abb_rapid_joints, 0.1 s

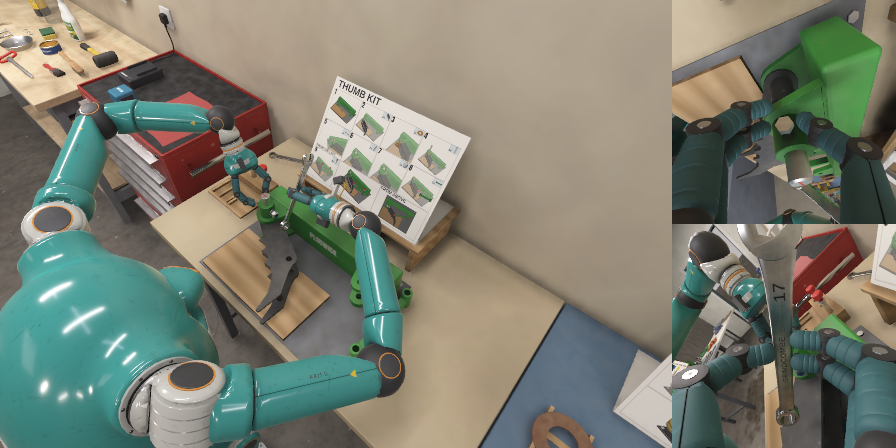R joints 69 47 -44 92 131 -45 73, 510 41 218, 1 98 -19, 75 -14 -65, 11, tips 0 -15 130, 12 13 131, -12 13 131. L joints 93 74 -74 102 -64 69 21, 473 175 131, 0 -42 -91, 92 -36 16, 23, tips 0 20 146, 12 -19 147, -12 -20 146. Torso joints 472. Base. Camera 63 -511 900, 48 45 -75, 68 -73 0
T_ROB_R: MoveAbsJ [69.0,46.6,-44.4,91.7,131.0,-45.0,73.1], vmax, fine, tool0;
T_ROB_R: g_MoveTo 11.2;
T_ROB_R: Set_thumb [0.0,-15.3,129.5];
T_ROB_R: Set_index [11.5,13.2,130.7];
T_ROB_R: Set_middle [-11.5,13.0,130.8];
T_ROB_L: MoveAbsJ [92.6,74.1,-74.4,101.8,-63.6,69.1,21.0], vmax, fine, tool0;
T_ROB_L: g_MoveTo 22.5;
T_ROB_L: Set_thumb [0.0,20.3,145.6];
T_ROB_L: Set_index [11.5,-18.8,146.7];
T_ROB_L: Set_middle [-11.5,-19.8,146.3];
Set_torso [471.6];
Set_base [0.0,0.0,0.0];

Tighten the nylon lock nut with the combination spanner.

T_ROB_R: MoveAbsJ [66.6,42.4,-44.2,90.7,131.1,-38.6,74.7], vmax, fine, tool0;
T_ROB_R: g_MoveTo 0.0;
T_ROB_R: Set_thumb [0.0,-6.4,124.4];
T_ROB_R: Set_index [11.5,6.1,126.5];
T_ROB_R: Set_middle [-11.5,4.9,126.6];
T_ROB_L: g_MoveTo 22.6;
T_ROB_L: Set_thumb [0.0,20.6,145.7];
T_ROB_L: Set_index [11.5,-19.1,146.8];
T_ROB_L: Set_middle [-11.5,-19.7,146.4];
Set_base [0.0,0.1,0.0];
